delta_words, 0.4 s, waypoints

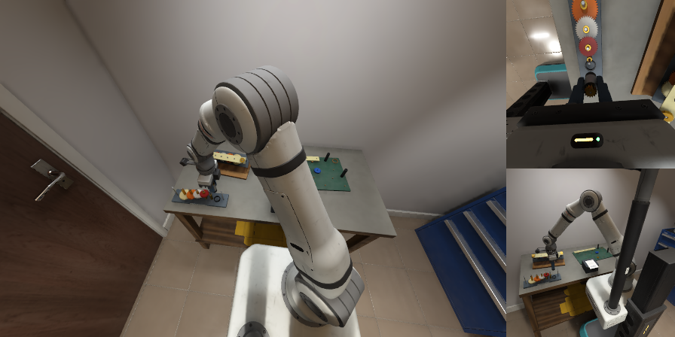R -176 622 405, 0 100 0, 12 0 99, 23. Base. Head 8 51. Camera 746, 0 77 63, 100 0 0

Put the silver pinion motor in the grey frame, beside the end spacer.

R down 19 close 22 B500500500 E500500
